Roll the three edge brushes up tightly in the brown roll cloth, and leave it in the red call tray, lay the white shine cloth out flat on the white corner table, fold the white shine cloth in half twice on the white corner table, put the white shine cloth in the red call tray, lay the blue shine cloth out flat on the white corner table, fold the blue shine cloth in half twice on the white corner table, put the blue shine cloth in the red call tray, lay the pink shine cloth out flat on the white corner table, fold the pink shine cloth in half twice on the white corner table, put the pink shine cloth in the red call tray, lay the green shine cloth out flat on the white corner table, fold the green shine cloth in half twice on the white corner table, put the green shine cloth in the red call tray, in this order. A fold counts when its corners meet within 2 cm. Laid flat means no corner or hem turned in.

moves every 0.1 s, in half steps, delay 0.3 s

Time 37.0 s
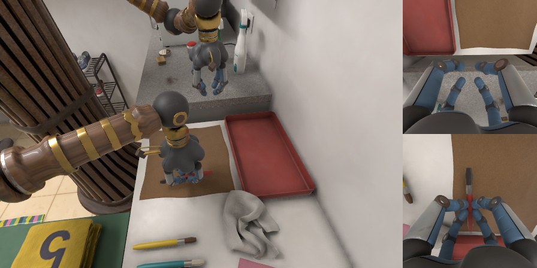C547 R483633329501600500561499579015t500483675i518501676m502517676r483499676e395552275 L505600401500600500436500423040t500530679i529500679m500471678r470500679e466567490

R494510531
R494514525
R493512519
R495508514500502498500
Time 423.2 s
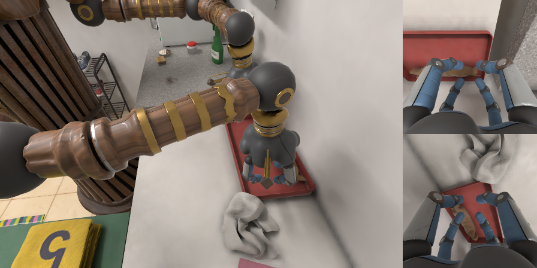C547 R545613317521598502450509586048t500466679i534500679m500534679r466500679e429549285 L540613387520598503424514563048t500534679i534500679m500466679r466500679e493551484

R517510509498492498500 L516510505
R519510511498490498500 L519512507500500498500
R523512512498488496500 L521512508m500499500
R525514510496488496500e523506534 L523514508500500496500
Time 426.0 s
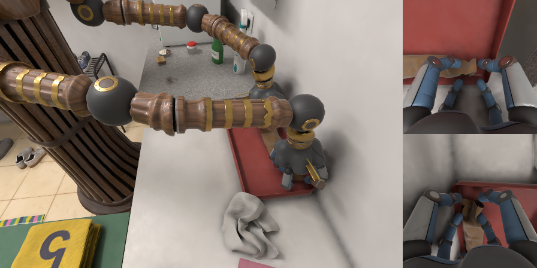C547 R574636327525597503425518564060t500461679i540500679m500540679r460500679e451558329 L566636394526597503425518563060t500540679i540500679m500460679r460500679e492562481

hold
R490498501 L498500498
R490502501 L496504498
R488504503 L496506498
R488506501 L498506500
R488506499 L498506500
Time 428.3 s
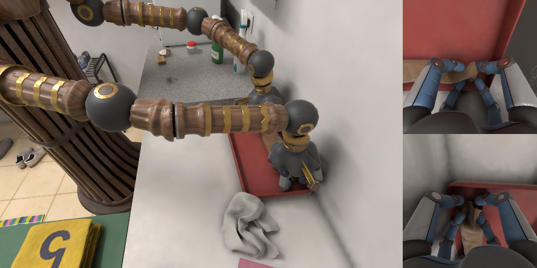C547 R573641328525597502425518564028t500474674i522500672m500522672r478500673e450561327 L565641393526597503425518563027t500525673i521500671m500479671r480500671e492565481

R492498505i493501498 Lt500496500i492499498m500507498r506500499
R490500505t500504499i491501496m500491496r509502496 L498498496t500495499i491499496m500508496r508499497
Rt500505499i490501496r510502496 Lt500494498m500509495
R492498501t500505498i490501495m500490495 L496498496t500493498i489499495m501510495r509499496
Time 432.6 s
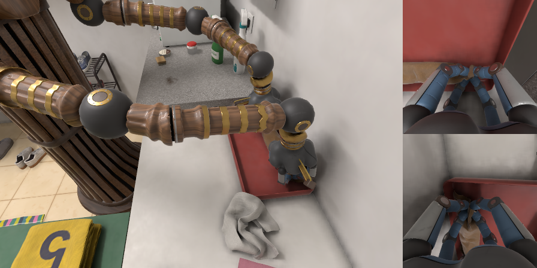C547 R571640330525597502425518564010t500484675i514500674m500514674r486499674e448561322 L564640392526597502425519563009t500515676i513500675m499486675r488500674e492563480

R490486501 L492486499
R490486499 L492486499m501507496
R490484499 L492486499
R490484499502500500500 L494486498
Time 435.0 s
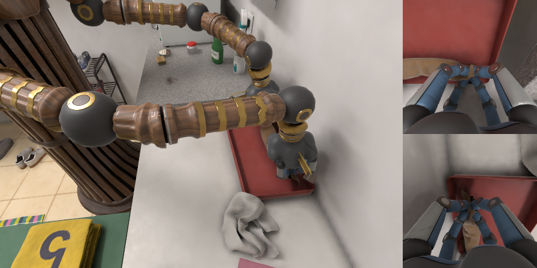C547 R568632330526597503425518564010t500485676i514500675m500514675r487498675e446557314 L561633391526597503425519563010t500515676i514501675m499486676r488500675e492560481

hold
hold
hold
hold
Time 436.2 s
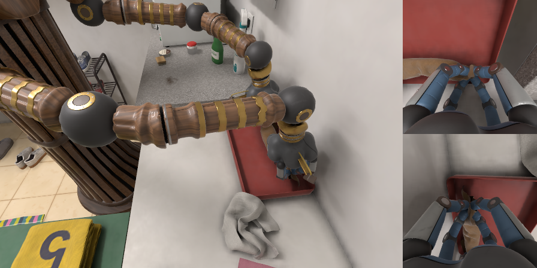C547 R568632330526597503425518564010t500485676i514500675m500514675r487498674e446557314 L561633391526597503425519563010t500515676i514501675m499486676r488500675e492560481

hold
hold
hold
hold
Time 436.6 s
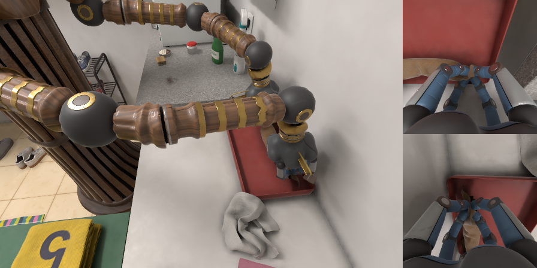C547 R568632330526597503425518564010t500485676i514500675m500514675r487498674e446557314 L561633391526597503425519563010t500515676i514501675m499486676r488500675e492560481

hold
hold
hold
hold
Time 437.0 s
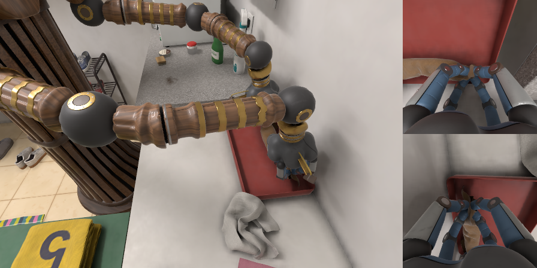C547 R568632330526597503425518564010t500485676i514500675m500514675r487498674e446557314 L561633391526597503425519563010t500515676i514501675m499486676r488500675e492560481

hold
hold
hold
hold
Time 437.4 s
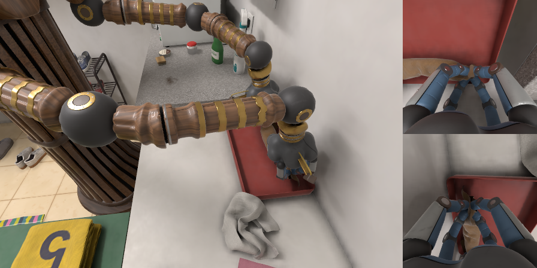C547 R568632330526597503425518564010t500485676i514500675m500514675r487498674e446557314 L561633391526597503425519563010t500515676i514501675m499486676r488500675e492560481

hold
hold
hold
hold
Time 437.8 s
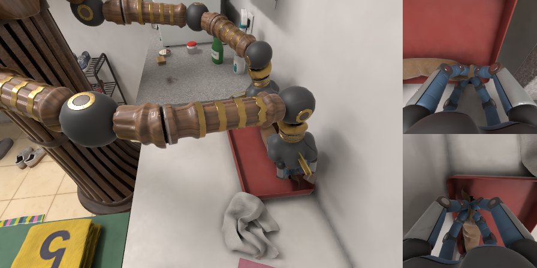C547 R568632330526597503425518564010t500485676i514500675m500514675r487498674e446557314 L561633391526597503425519563010t500515676i514501675m499486676r488500675e492560481

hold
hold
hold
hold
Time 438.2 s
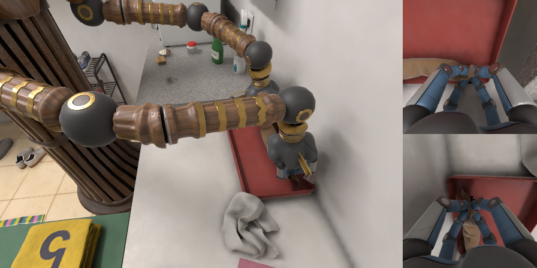C547 R568632330526597503425518564010t500485676i514500675m500514675r487498674e446557314 L561633391526597503425519563010t500515676i514501675m499486676r488500675e492560481

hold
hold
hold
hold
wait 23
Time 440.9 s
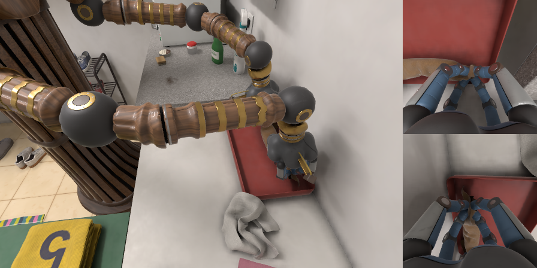C547 R568632330526597503425518564010t500485676i514500675m500514675r487498674e446557314 L561633391526597503425519563010t500515676i514501675m499486676r488500675e492560481

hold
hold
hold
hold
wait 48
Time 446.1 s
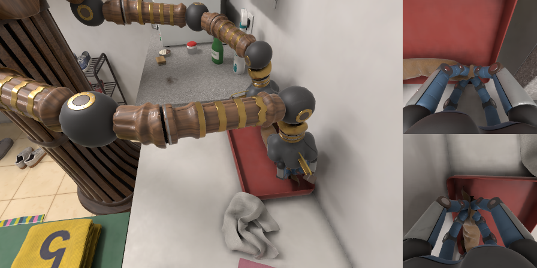C547 R568632330526597503425518564010t500485676i514500675m500514675r487498674e446557314 L561633391526597503425519563010t500515676i514501675m499486676r488501675e492560481

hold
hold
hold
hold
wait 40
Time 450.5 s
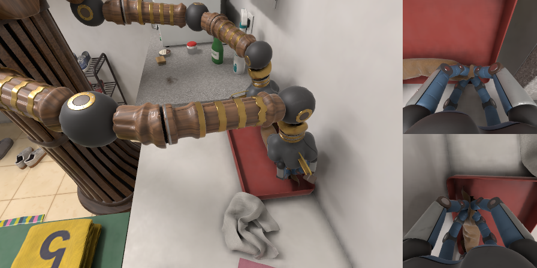C547 R568632330526597503425518564010t500485676i514500675m500514675r487498674e446557314 L561633391526597503425519563010t500515676i514501675m499486676r488501675e492560481

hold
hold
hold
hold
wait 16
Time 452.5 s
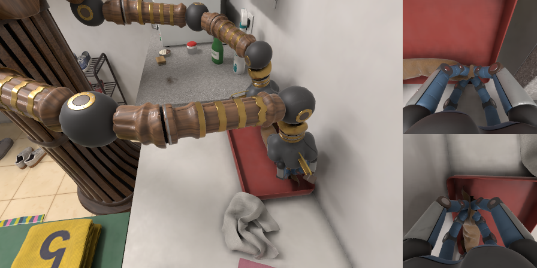C547 R568632330526597503425518564010t500485676i514500675m500514675r487498674e446557314 L561633391526597503425519563010t500515676i514501675m499486676r488501675e492560481

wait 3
R494496500 L496494500
R490492499500500502500 L494492500500502502500
R488490499 L492492499
R488490501498500502500 L490492499500500502500
R486490499498500504500 L488490499500498504500
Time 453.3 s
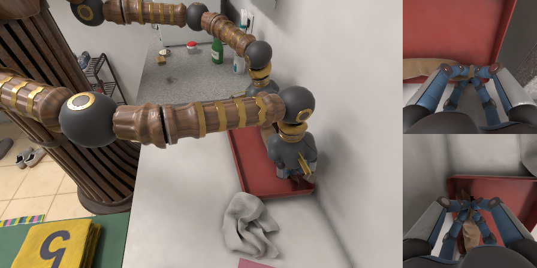C547 R568632330525597503425517564010t500485676i514500675m500514675r487498674e446556314 L561632391525597502425518564010t500515676i514501675m499486676r488501675e492560481

R486488499500500504500 L488488501500500504500e501492492
R486488499500500504500 L486488499498500504500
R484488499500500506500 L486488499498500504500
R484488499500500506500 L486488499500500506500
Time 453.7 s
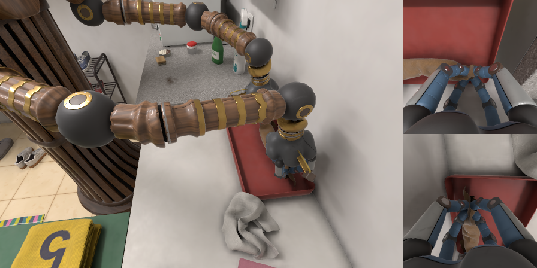C547 R566630329523597502425516564010t500485676i514500675m500514675r487498674e445555312 L559630391523597502425516564010t500515676i514501675m499486676r488501675e493559481

R484488499498500504500 L486488499500500506500
R482486497498500504500 L486488497500500506500
R484486497500500506500 L486486499
R484486497500500506500 L486486497498500504500
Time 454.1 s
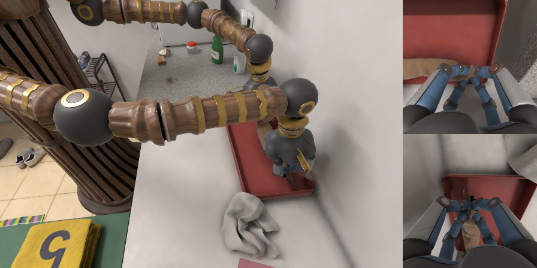C547 R563628329519598502424513564010t500485676i514500675m500514675r487498674e445554312 L556628391519598502424514564010t500515676i514501675m499486676r488501675e493558482

R484488499500500504500 L486488499498500506500
R486488499500500504500 L486488499
R486488499498500504500 L488490499500500504500
R488490501498500504500 L490490499
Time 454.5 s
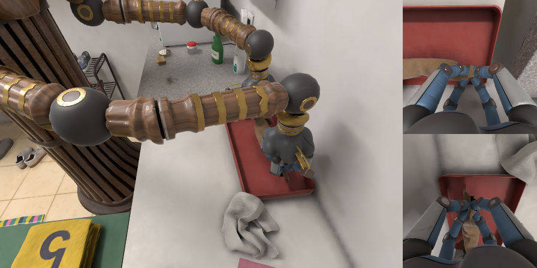C547 R560626329516599502424511564010t500485676i514500675m500514675r487498674e445553311 L554626390515599501424511564010t500515676i514501675m499486676r488501675e493558482

R490492499 L490490499500500502500
R490494499500500502500 L492492499500500502500
R490494499 L494494500
hold
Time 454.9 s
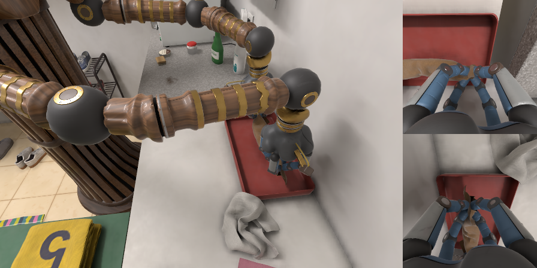C547 R558624329513599501423509563010t500485676i514500675m500514675r487498674e445552311 L552624390513599501423509564010t500515676i514501675m499486676r488501675e493557482

hold
hold
hold
hold
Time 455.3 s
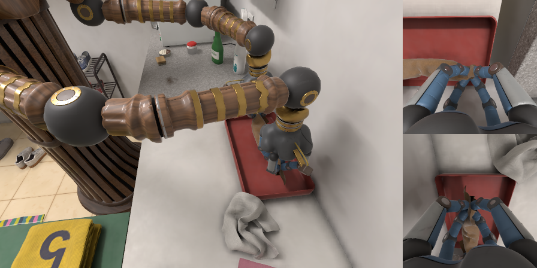C547 R557623329512599501423509563010t500485676i514500675m500514675r487498674e445551310 L551624390513599501423509564010t500515676i514501675m499486676r488501675e493557482

hold
hold
hold
hold
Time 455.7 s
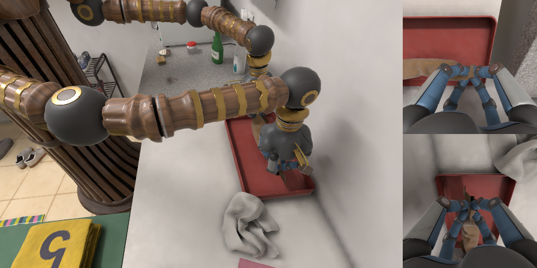C547 R557623329512599501423509563010t500485676i514500675m500514675r487498674e445551310 L551624390513599501423509564010t500515676i514501675m499486676r488501675e493557482

hold
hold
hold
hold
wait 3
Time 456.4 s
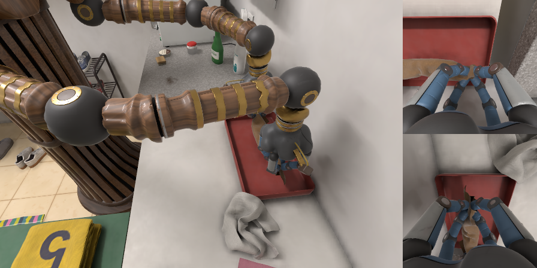C547 R557623329512599501423509563010t500485676i514500675m500514675r487498674e445551310 L551624390513599501423509564010t500515676i514501675m499486676r488501675e493557482

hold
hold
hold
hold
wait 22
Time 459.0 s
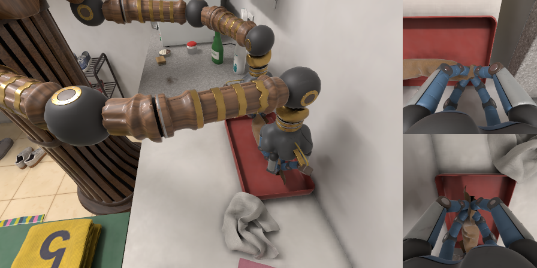C547 R557623329512599501423509563010t500485676i514500675m500514675r487498674e445551310 L551624390513599501423509564010t500515676i514501675m499486676r488501675e493557482

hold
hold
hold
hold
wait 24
